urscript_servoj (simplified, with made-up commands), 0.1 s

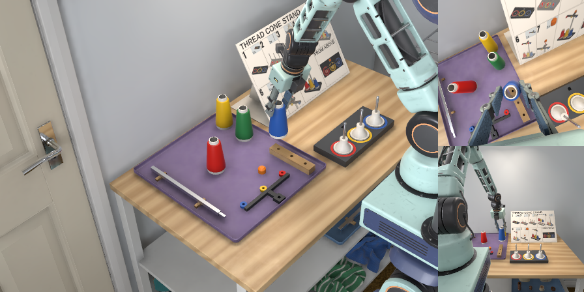R joints -4 34 -17 115 35 14 -30, 557 -97 179, 34 -7 -94, -20 -98 0, 44. Torso joints 438. Base. Camera -394 1028 1287, 56 -52 -65, -72 -69 -7
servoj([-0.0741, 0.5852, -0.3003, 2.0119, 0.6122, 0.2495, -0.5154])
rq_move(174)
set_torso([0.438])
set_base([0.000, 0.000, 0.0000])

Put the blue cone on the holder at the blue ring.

servoj([-0.0397, 0.5326, -0.3613, 2.0491, 0.5966, 0.2840, -0.4920])
rq_move(186)
set_base([0.000, 0.000, 0.0001])
